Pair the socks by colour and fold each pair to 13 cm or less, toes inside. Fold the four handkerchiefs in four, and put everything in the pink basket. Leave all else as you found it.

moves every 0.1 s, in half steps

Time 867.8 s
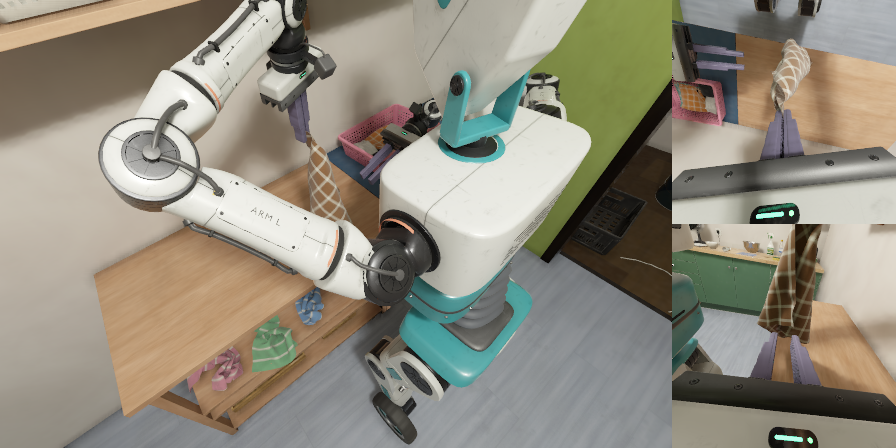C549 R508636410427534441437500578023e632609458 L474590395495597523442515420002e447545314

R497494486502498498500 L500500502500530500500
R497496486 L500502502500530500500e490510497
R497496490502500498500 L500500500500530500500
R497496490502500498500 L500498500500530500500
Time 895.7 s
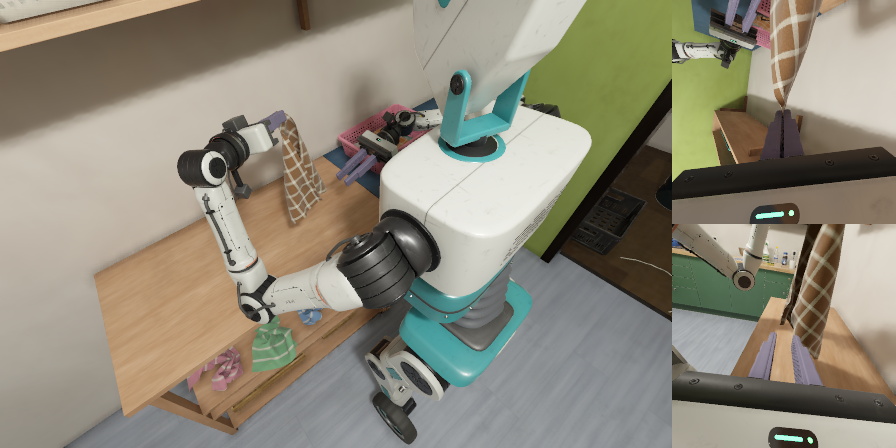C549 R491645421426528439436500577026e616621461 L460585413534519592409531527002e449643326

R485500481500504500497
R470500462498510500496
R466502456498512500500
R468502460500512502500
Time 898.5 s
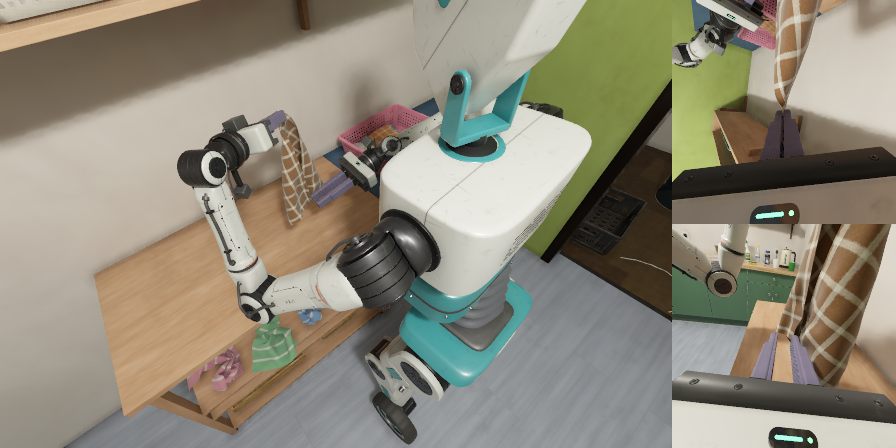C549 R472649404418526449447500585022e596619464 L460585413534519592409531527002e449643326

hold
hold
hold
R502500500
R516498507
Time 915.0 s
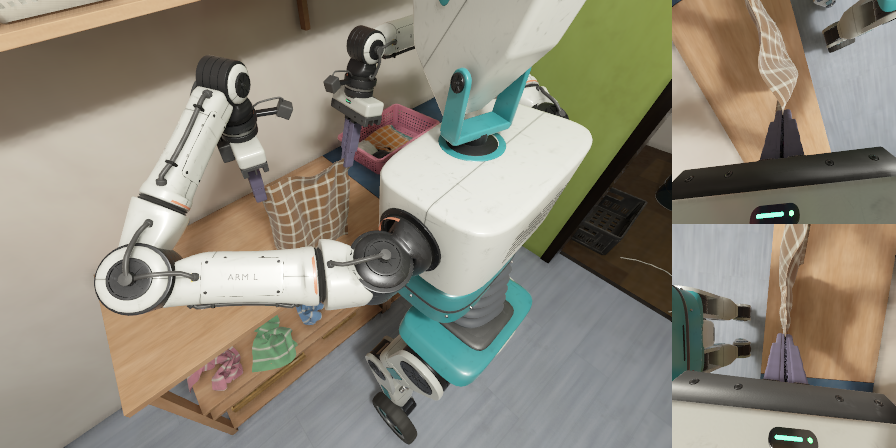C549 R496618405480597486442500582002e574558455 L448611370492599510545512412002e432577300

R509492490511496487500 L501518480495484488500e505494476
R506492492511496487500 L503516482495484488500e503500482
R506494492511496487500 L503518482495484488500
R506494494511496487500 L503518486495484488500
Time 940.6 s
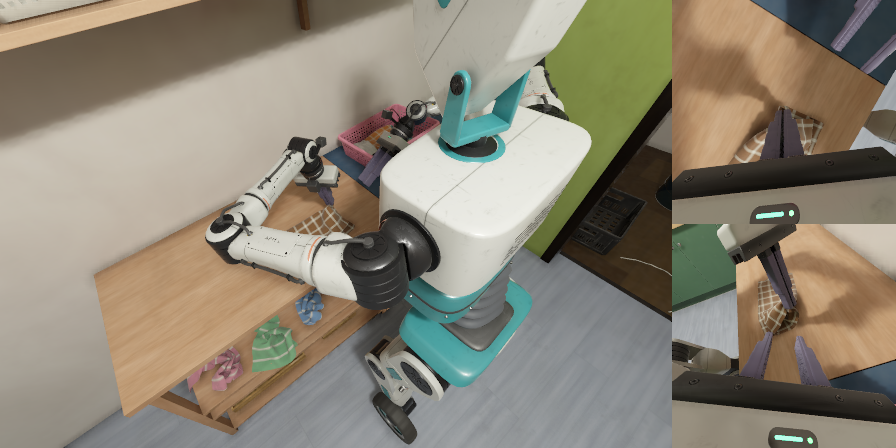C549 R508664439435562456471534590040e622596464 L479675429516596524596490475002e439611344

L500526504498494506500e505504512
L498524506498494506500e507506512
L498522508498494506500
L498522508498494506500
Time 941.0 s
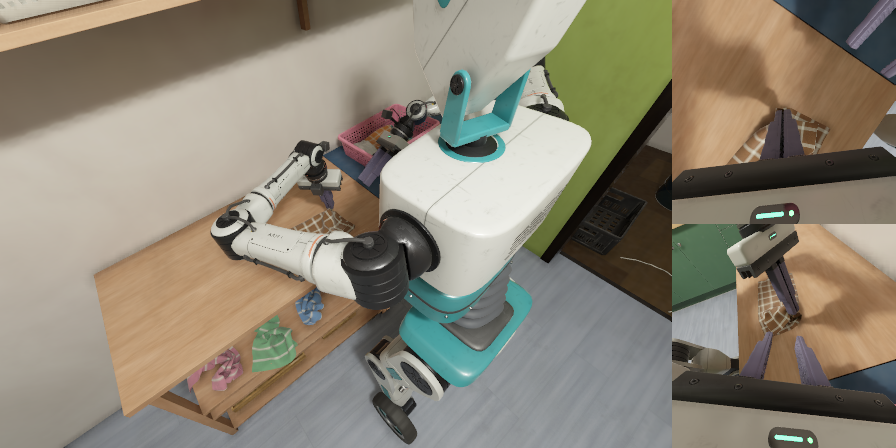C549 R508664439435562456471534590040e622596464 L479680430510597523598494480002e441612347

L498522508498494504500
L496520508498494504500
L496518508500494504500
L496516508500496504500
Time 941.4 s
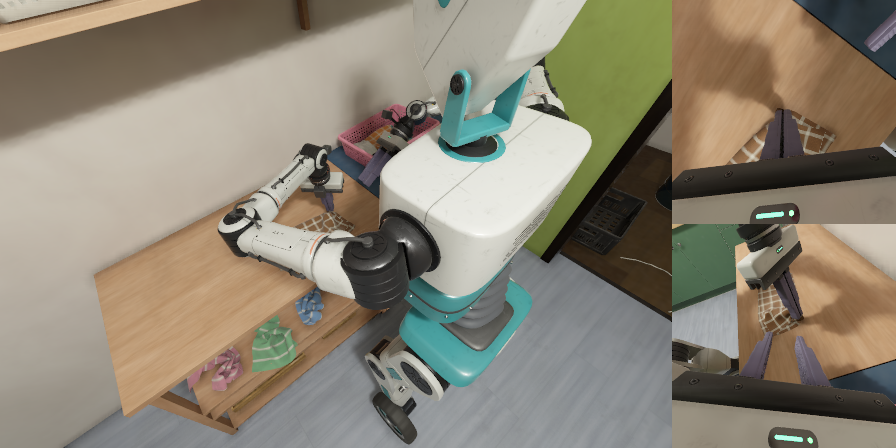C549 R508664439435562456471534590040e622596464 L478685432506597522599497484002e443614349

L496514508498498504500
L495514510498498504500
L493512510500496502500
L493510510500496502500
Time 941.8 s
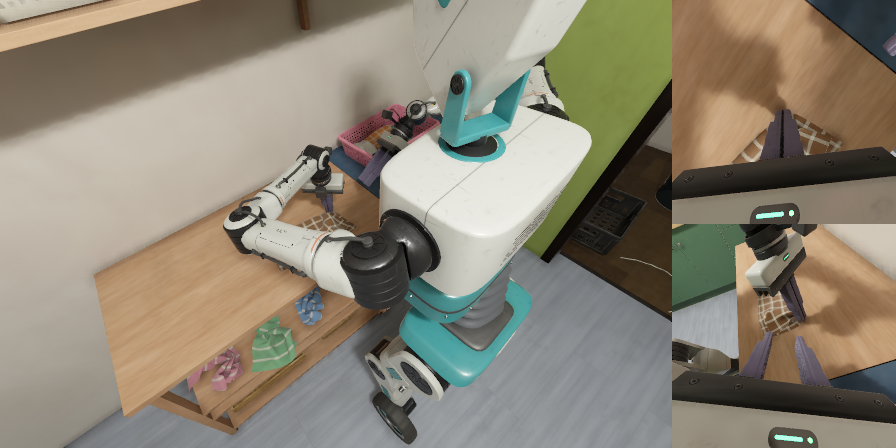C549 R508664439435562456471534590040e622596464 L477688434504598521599499487002e444615351

hold
hold
hold
L500506502
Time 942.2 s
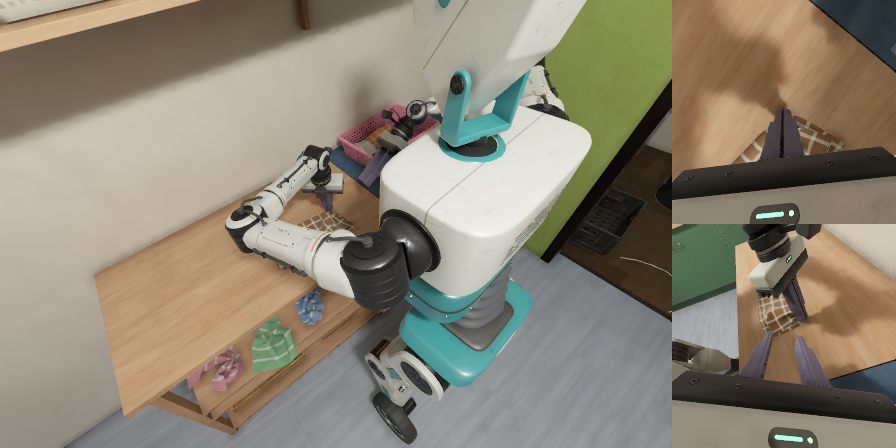C549 R508664439435562456471534590040e622596464 L477689435503598521599500487002e445615352

L500510504
L502508502
L502504500500500500511
L500504500
hold
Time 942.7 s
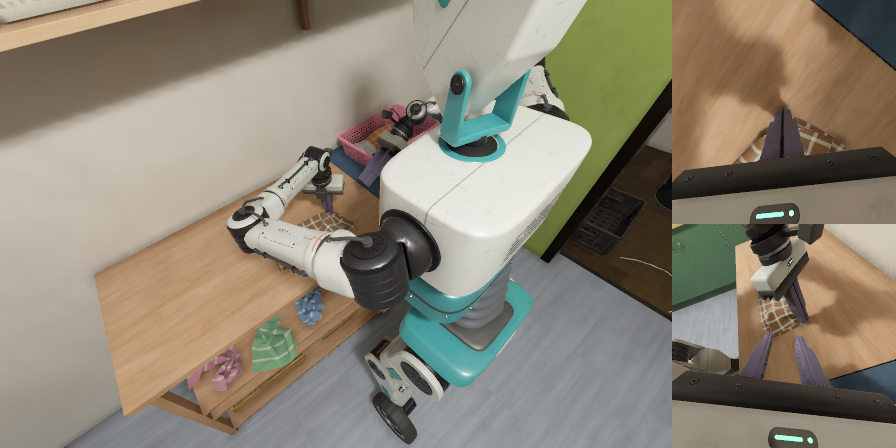C549 R508664439435562456471534590040e622596464 L477690435503598521599500487002e445616353

hold
hold
hold
L502504500500500500506
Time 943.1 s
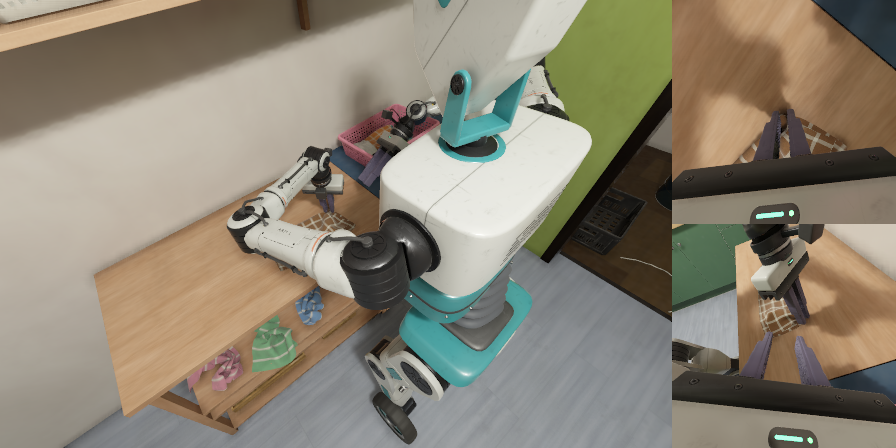C549 R508664439435562456471534590040e622596464 L477690435503598521599500487013e445616353

hold
L502504500500500500506
hold
L500504498500500500506
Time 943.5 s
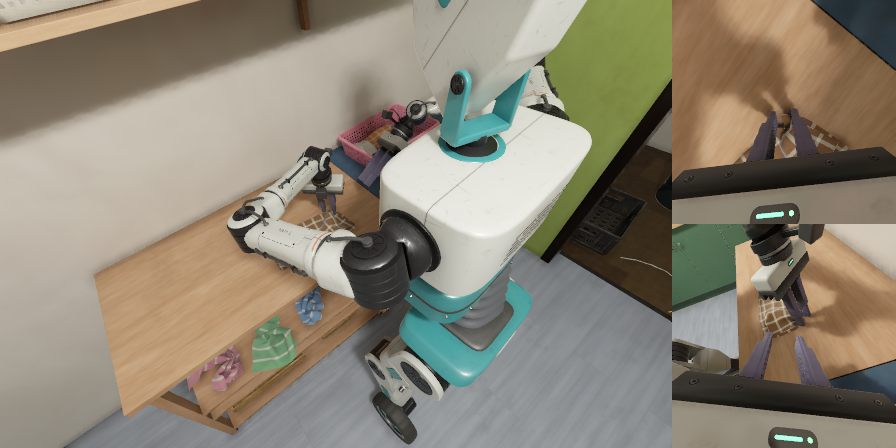C549 R508664439435562456471534590040e622596464 L477690435503598521599500488024e446616353

hold
L502504498500500500506
hold
L500504500
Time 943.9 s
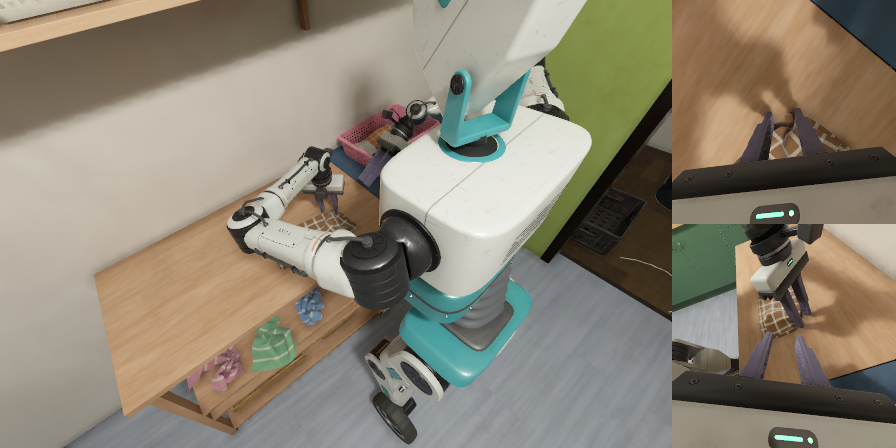C549 R508664439435562456471534590040e622596464 L477690435503598521599500488036e445616352

hold
L500502500
L500492498498504500500
L500480498496510500500
L498470500498510500500
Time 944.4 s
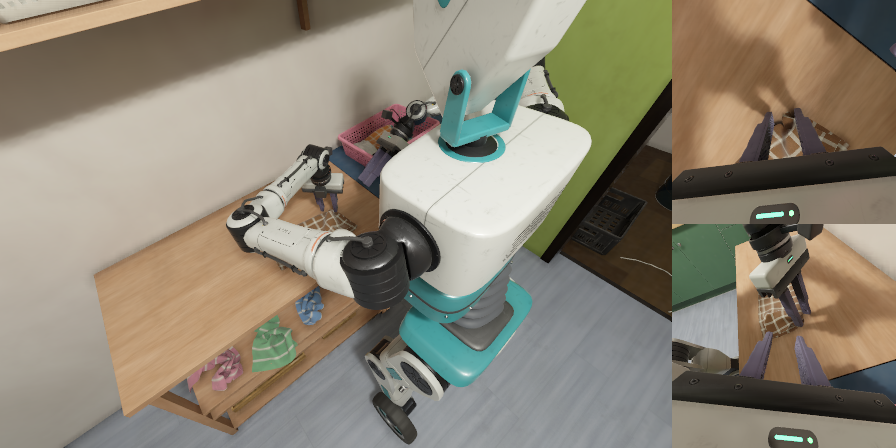C549 R508664439435562456471534590040e622596464 L477689435503598520599500485036e445615353

L498466498498512502500
L496474498494520502500
L496482500492526502497
L498486498490530501500
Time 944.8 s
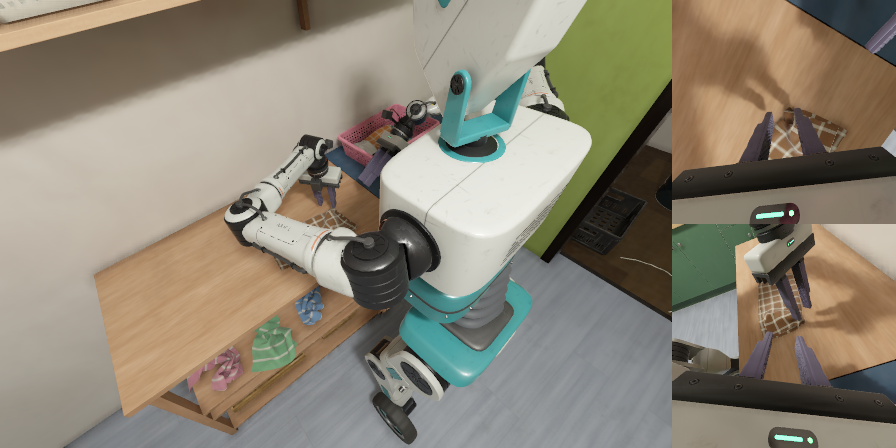C549 R508664439435562456471534590040e622596464 L476682435505599515595500470036e445611355

L498486498490532501500
L498488500492530502500
L498490498492530502500e509482519
L496492498490530501500
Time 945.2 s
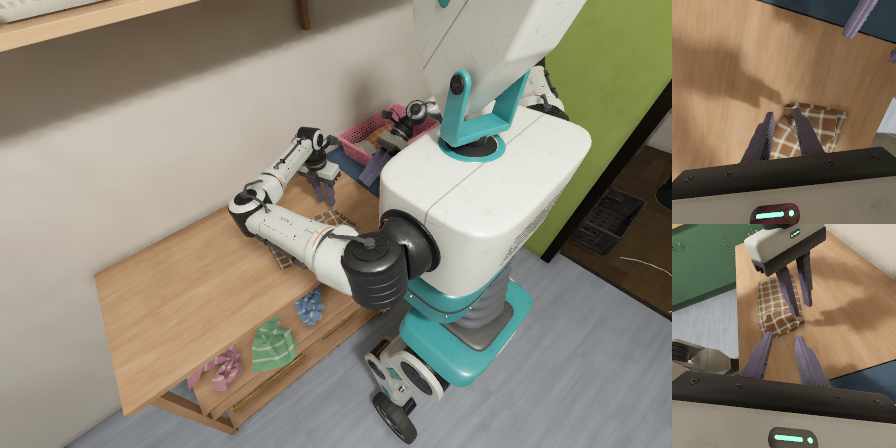C549 R508664439435562456471534590040e622596464 L476680434507600507586498448033e448608358

L494492498490530501500
L496494498492530502497
L496494498492530502500
L494496498490532501500
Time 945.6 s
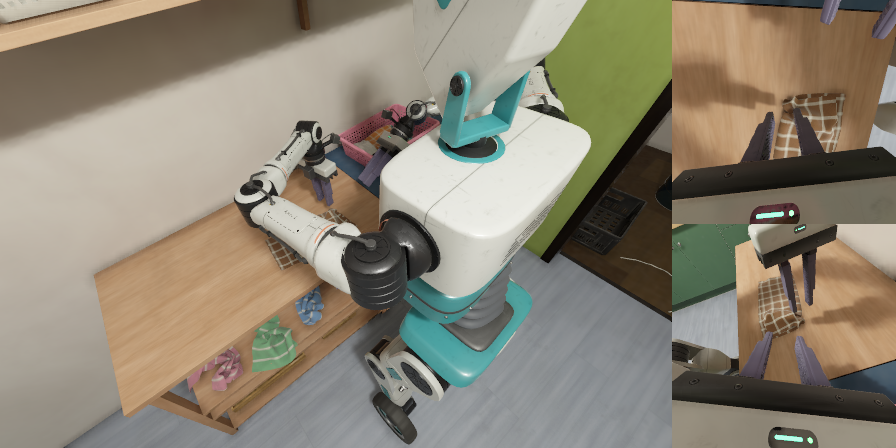C549 R508664439435562456471534590040e622596464 L475678434506600498571494430030e451606363

L494498498492530502500
L496500500496516500500
L500500500498504500500
hold
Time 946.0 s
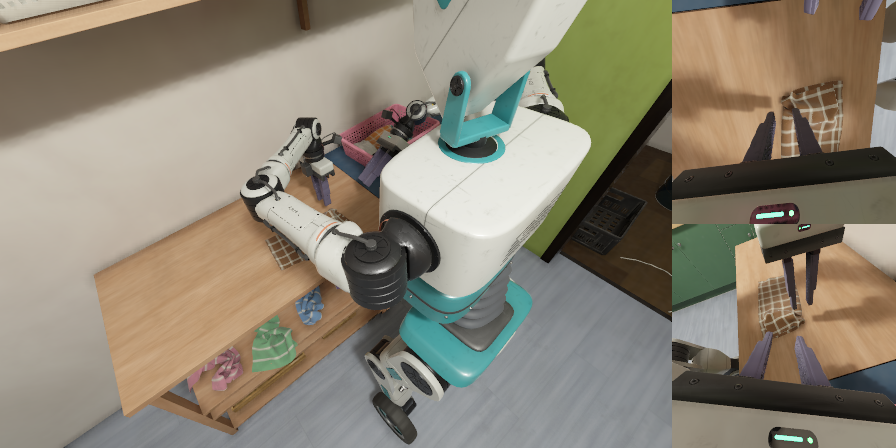C549 R508664439435562456471534590040e622596464 L474678434506600493561491421030e453606365

hold
hold
hold
L515502487504500500496
L529506474508500500492
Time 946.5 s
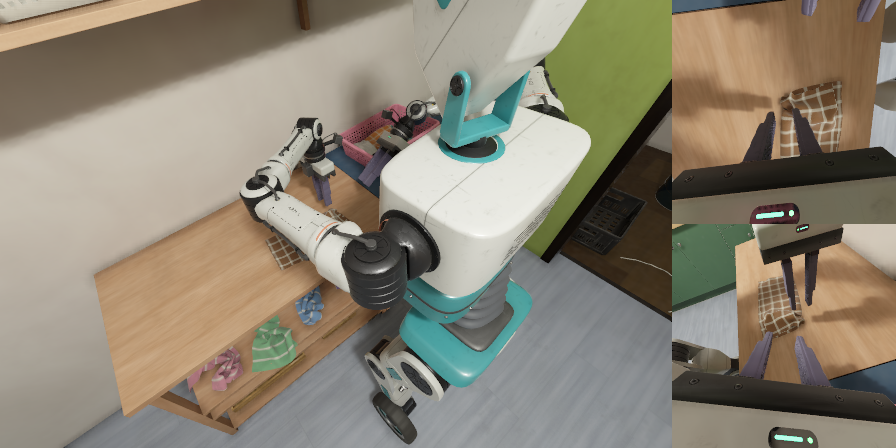C549 R508664439435562456471534590040e622596464 L475678433505600494561492421030e452606364

L534510470510500501500
L532510472510500499496
L529512474510500499500e480504471
L529516474508500498500
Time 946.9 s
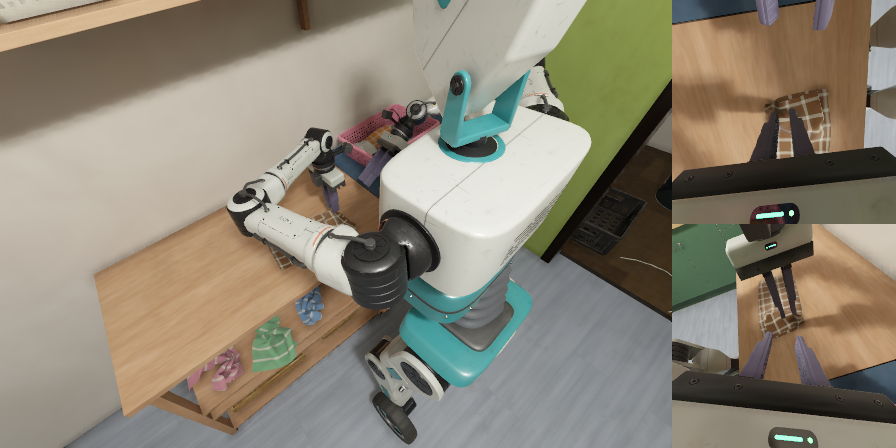C549 R508664439435562456471534590040e622596464 L482680426505600502561499421019e446608357

L527522473
L525526475
L523526479500500500500
L519526483
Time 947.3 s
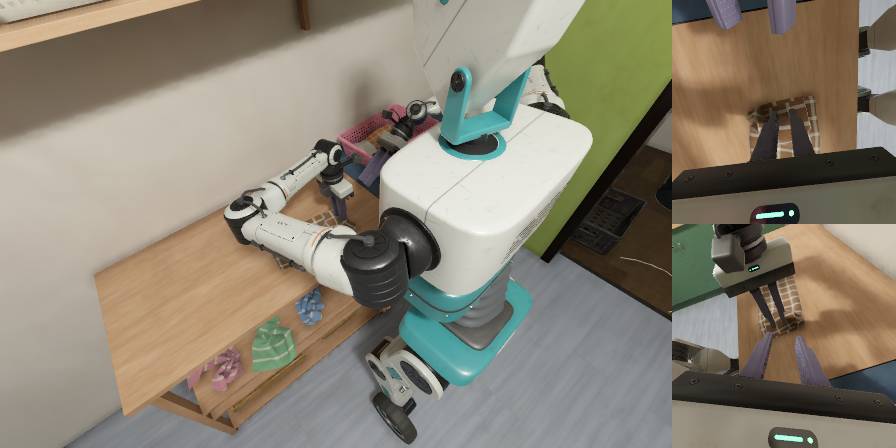C549 R508664439435562456471534590040e622596464 L488685421505600504561500421019e445611354

L509522490
L502518496
L500514500
L502510500
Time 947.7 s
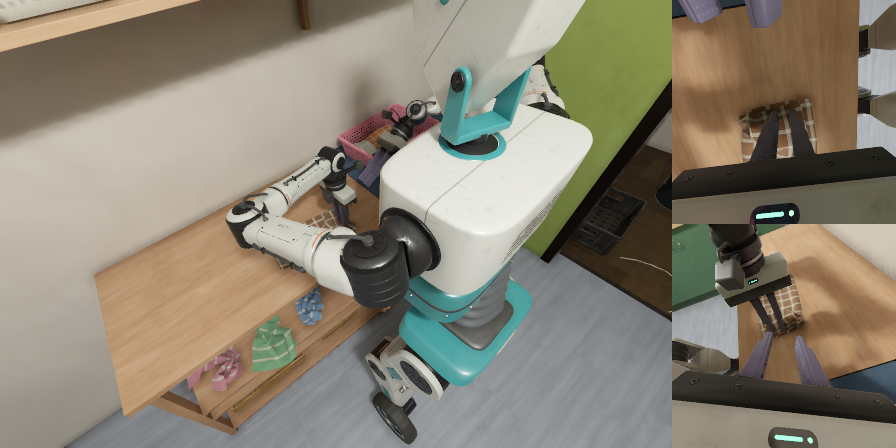C549 R508664439435562456471534590040e622596464 L489690419506600504561500421019e446613354

L502508500
hold
L502502496
L506502494
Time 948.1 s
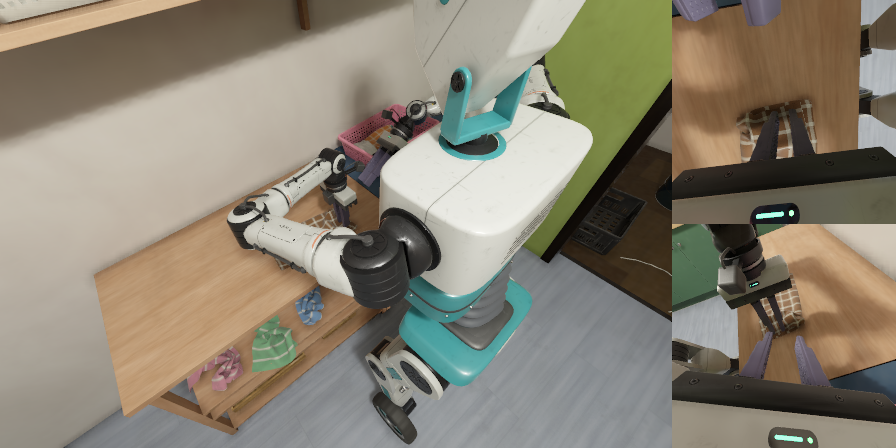C549 R508664439435562456471534590040e622596464 L490690419506600504561500421018e446614354

L510502493
L513502491
L515502491
L513502491
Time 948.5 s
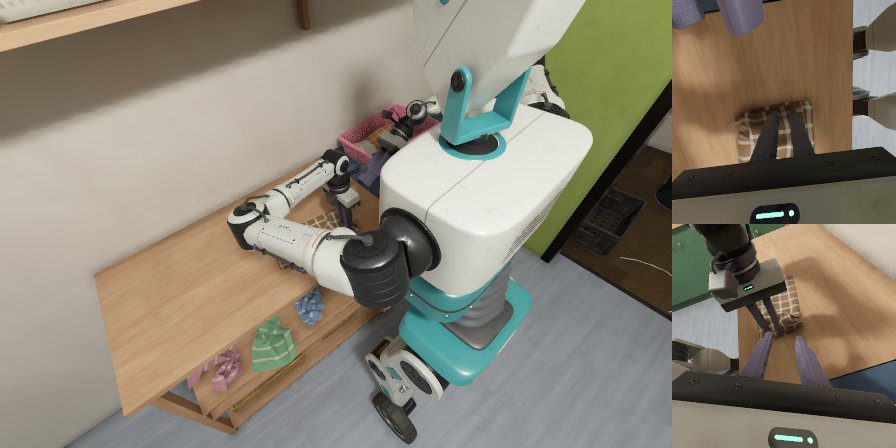C549 R508664439435562456471534590040e622596464 L492691417505600504561500421018e446614353

L510502493
L506500494
L504494498
L500488500
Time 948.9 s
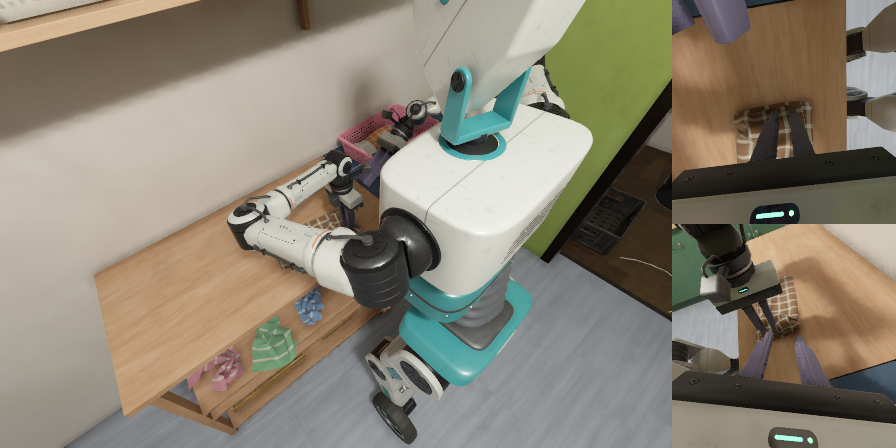C549 R508664439435562456471534590040e622596464 L494690416505600504561500421019e446614353

L500480500
L498476500500500500503
L494476504498500500500
L489476509496500500506
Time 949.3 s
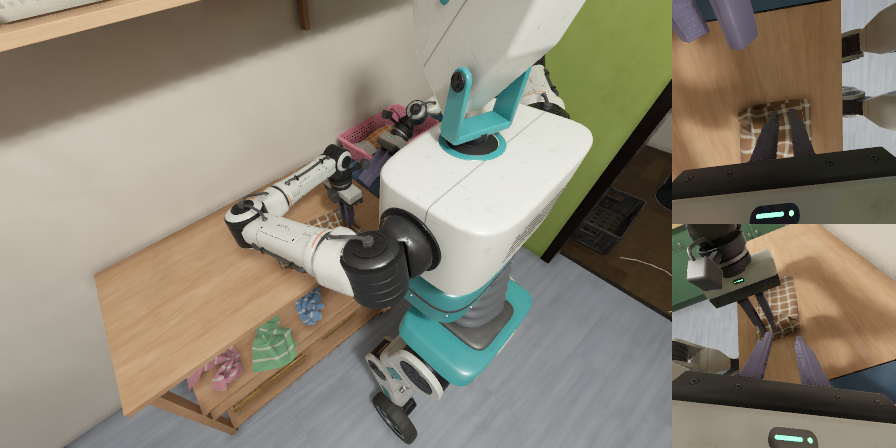C549 R508664439435562456471534590040e622596464 L493685416506600504561500421019e445612354

L481476515496500500500
L475476521496500500500
L469476524496500500500
L467478526496500500505e503478514
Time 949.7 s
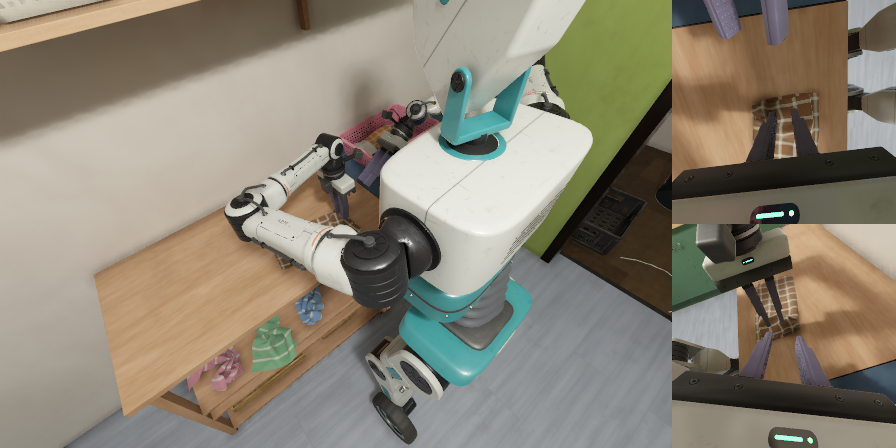C549 R508664439435562456471534590040e622596464 L488680421506600501561497421025e446609356

L467484526496500500500
L469490526496500502505
L471496524496500502500
L473500523494500500505
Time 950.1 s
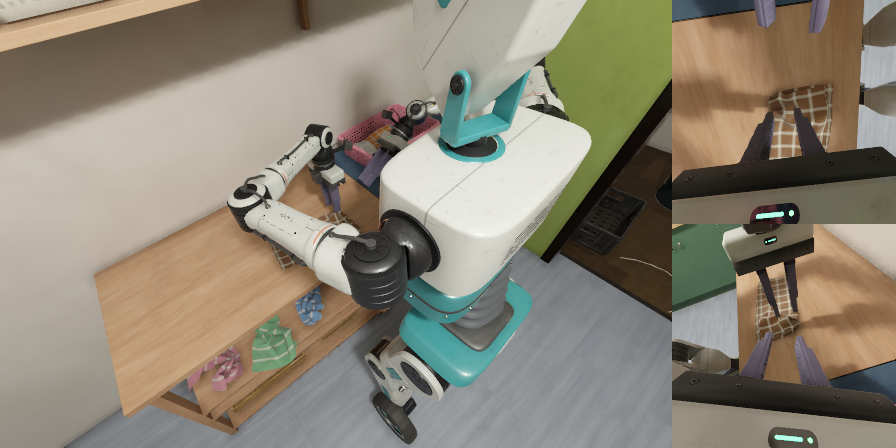C549 R508664439435562456471534590040e622596464 L481678426506600497561494421035e448606359

L475500523494500500500
L477500523496500502500
L485500513
hold
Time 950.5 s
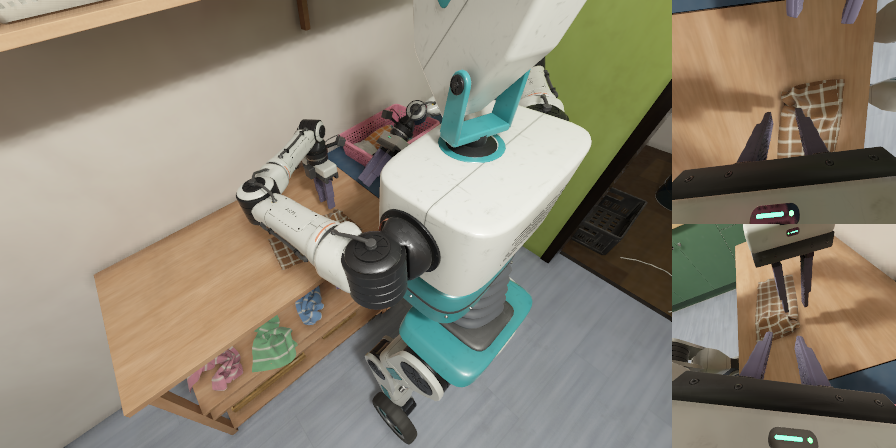C549 R508664439435562456471534590040e622596464 L476678431506600493561491421040e451606363

L500500500500500500500
hold
hold
L510510505504500500497
